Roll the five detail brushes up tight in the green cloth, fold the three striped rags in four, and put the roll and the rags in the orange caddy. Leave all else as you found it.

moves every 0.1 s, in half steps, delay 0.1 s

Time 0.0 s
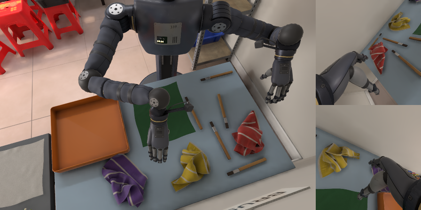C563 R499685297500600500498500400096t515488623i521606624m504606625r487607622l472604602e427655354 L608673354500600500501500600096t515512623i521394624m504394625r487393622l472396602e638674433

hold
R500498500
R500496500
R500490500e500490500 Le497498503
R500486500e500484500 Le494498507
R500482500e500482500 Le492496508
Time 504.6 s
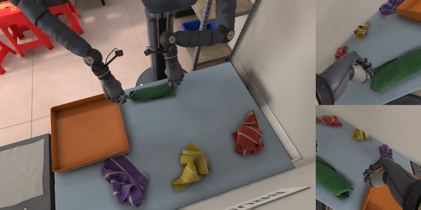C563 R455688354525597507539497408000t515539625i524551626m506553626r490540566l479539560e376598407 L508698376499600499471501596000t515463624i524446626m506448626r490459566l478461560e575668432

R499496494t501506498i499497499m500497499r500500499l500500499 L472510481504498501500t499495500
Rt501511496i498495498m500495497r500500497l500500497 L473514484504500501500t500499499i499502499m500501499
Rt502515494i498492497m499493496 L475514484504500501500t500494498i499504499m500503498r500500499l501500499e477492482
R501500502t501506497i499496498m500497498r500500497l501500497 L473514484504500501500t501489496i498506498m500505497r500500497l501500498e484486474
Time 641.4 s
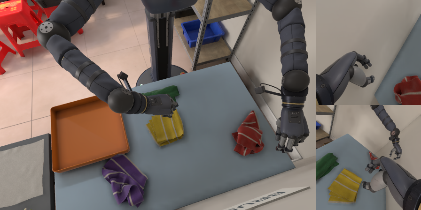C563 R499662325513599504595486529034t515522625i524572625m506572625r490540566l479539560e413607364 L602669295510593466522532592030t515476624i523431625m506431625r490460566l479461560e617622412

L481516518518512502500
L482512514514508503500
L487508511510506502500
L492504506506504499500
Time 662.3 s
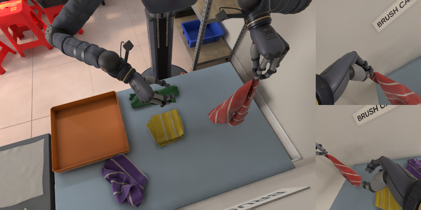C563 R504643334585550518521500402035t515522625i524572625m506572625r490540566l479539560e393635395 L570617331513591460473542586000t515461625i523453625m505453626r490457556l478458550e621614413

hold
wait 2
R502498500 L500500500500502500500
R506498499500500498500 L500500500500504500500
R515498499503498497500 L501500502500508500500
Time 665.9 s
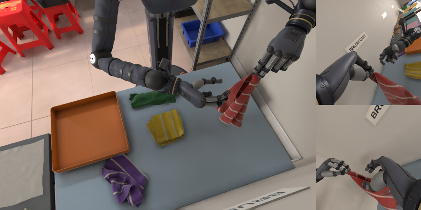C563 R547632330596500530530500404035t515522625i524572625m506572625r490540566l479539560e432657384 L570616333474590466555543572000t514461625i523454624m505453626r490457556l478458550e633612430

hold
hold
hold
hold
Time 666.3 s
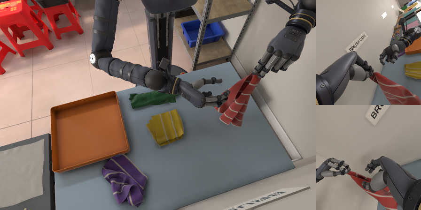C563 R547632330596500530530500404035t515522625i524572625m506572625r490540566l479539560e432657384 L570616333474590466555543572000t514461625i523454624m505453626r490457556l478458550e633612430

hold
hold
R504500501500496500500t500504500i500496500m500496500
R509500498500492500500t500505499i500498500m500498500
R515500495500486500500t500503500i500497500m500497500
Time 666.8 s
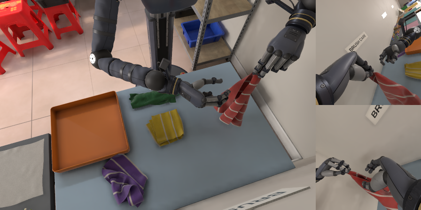C563 R547632330595500532532500405031t515524625i524570625m506570625r490540566l479539560e432656384 L570616334474590466555543572000t514461625i523454624m505453626r490457556l478458550e633612430

R520498494500482500500t500505499m500498499
R524498493500478500500t501509498i499496499m500496498r500500498l500501498
R526498494500478500500t500499500i500499500m500499500r500501500l501500500
R526498494500478500500m500501501r500500501
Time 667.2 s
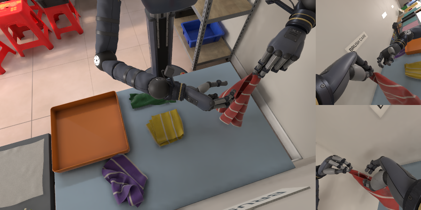C563 R552631329589500545545500411021t516531623i523567625m506566624r490540565l478539559e438655380 L570616333474590466555543572000t514461625i523454624m505453626r490457556l478458550e633612430

R526498494500478500500r500500501l500500501
R526498496500478500500
R525498500500480500500
R519498504500486500500
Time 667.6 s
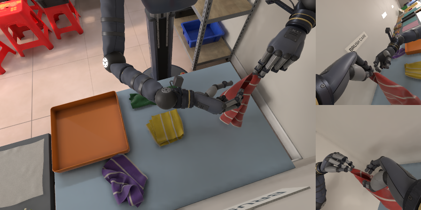C563 R557631329581500559559500419027t515526624i524567625m506568625r490540566l478539560e448653376 L570616333474590466555543572000t514461625i523454624m505453626r490457556l478458550e633612430

R514498509500492500500 L500500502
R510500517
R510500521
R510500521
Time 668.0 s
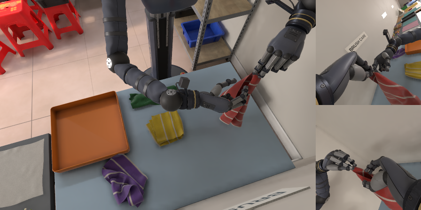C563 R560631332577500563563500423027t515526624i524567625m506568625r490540566l478539560e453652375 L570616334474590466555543572000t514461625i523454624m505453626r490457556l478458550e634612431

R510500521
R510500521
R508500520
R506500518
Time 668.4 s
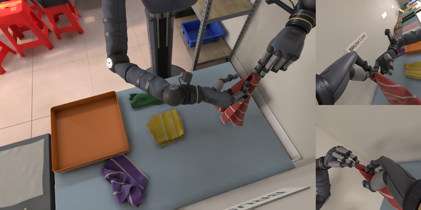C563 R562631336578500563563500422027t515526624i524567625m506568625r490540566l478539560e452653376 L570616334474590466555543572000t514461625i523454624m505453626r490457556l478458550e634612431

R505502513
R504504507
hold
hold
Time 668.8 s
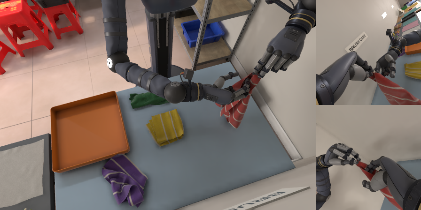C563 R563631338578500563563500422027t515526624i524567625m506568625r490540566l478539560e452654377 L570616334474590466555543572000t514461625i523454624m505453626r490457556l478458550e634612431

R500500502
hold
hold
hold
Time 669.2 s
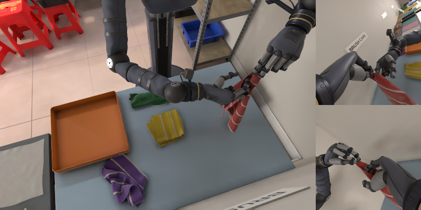C563 R563631339578500563563500422027t515526624i524567625m506568625r490540566l478539560e452654377 L570616334474590466555543572000t514461625i523454624m505453626r490457556l478458550e634612431

hold
hold
hold
hold
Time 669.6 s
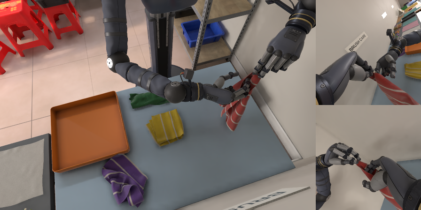C563 R563631339578500563563500422027t515526624i524567625m506568625r490540566l478539560e452654377 L570616334474590466555543572000t514461625i523454624m505453626r490457556l478458550e634612431

hold
hold
hold
hold
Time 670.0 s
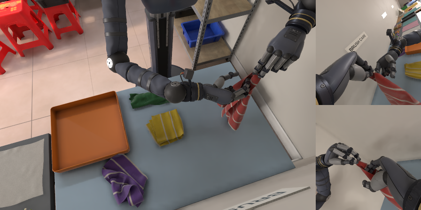C563 R563631339578500563563500422027t515526624i524567625m506568625r490540566l478539560e452654377 L570616334474590466555543572000t514461625i523454624m505453626r490457556l478458550e634612431

hold
hold
hold
hold
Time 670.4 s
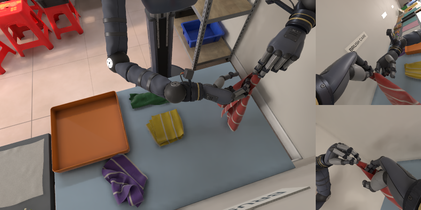C563 R563631339578500563563500422027t515526624i524567625m506568625r490540566l478539560e452654377 L570616334474590466555543572000t514461625i523454624m505453626r490457556l478458550e634612431

hold
hold
hold
hold
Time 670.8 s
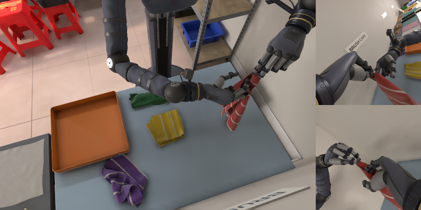C563 R563631339578500563563500422027t515526624i524567625m506568625r490540566l478539560e452654377 L570616334474590466555543572000t514461625i523454624m505453626r490457556l478458550e634612431

hold
hold
hold
hold
hold
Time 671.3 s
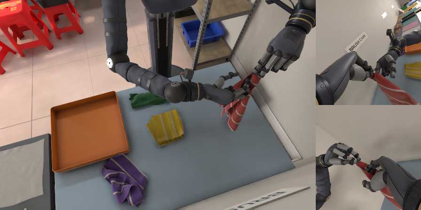C563 R563631339578500563563500422027t515526624i524567625m506568625r490540566l478539560e452654377 L570616334474590466555543572000t514461625i523454624m505453626r490457556l478458550e634612431

hold
hold
hold
hold
hold
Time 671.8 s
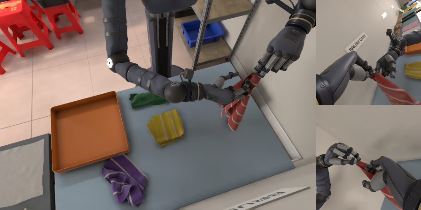C563 R563631339578500563563500422027t515526624i524567625m506568625r490540566l478539560e452654377 L570616334474590466555543572000t514461625i523454624m505453626r490457556l478458550e634612431

hold
hold
hold
hold
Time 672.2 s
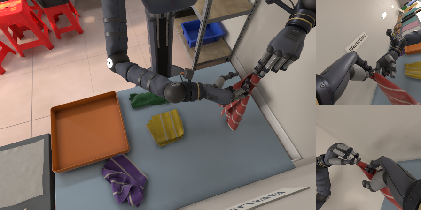C563 R563631339578500563563500422027t515526624i524567625m506568625r490540566l478539560e452654377 L570616334474590466555543572000t514461625i523454624m505453626r490457556l478458550e634612431

hold
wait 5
R500500500500498500500
R500502502
R501504504
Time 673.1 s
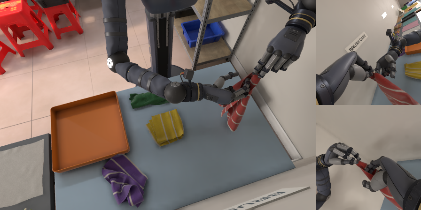C563 R563631339577500564564500423027t515526624i524567625m506568625r490540566l478539560e452654377 L570616334474590466555543572000t514461625i523454624m505453626r490457556l478458550e634612431

R501506506500498500500
R501506506500496500500
R501508506500496500500
R503510507
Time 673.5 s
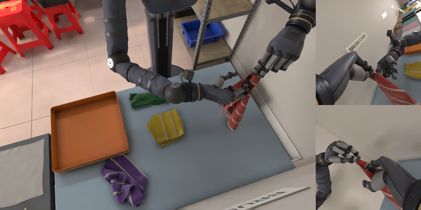C563 R563633340576500565565500424027t515526624i524567625m506568625r490540566l478539560e452655378 L570616334474590466555543572000t514461625i523454624m505453626r490457556l478458550e634612431

R501514506500498500500
R499518506
R497524503e497504503
R497528503
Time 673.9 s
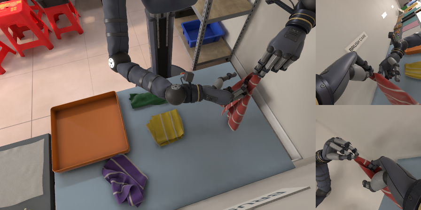C563 R564636341575500566566500425027t515526624i524567625m506568625r490540566l478539560e453656379 L570616334474590466555543572000t514461625i523454624m505453626r490457556l478458550e634612431

R496530501
R496532501
R496532501
R495532503
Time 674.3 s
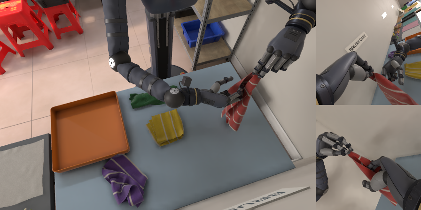C563 R563643341575500566566500425027t515526624i524567625m506568625r490540566l478539560e453658381 L570616334474590466555543572000t514461625i523454624m505453626r490457556l478458550e634612431

R496530501
R496530501
R496532501
R496532501
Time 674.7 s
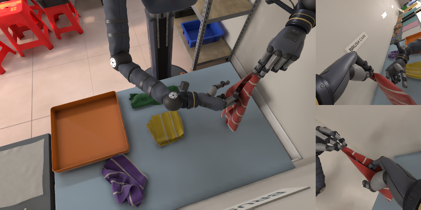C563 R562650342575500566566500425027t515526624i524567625m506568625r490540566l478539560e453660384 L570616334474590466555543572000t514461625i523454624m505453626r490457556l478458550e634612431

R494530501
R494532499
R494532499
R494530501
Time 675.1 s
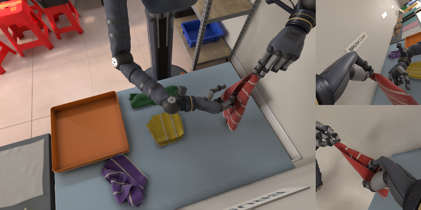C563 R561657342575500566566500425027t515526624i524567625m506568625r490540566l478539560e454662386 L570616334474590466555543572000t514461625i523454624m505453626r490457556l478458550e634612431

R494530501
R494532499
R494532499
R496530501
